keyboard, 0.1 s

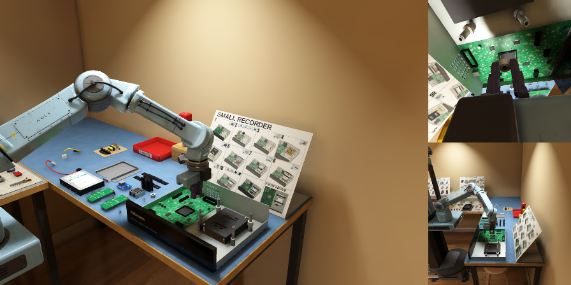R -43 559 974, 1 100 0, -64 1 -77, 17. Base. Camera 656, 1 37 93, 100 -2 0

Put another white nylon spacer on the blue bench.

> a15 f4 w18 x17
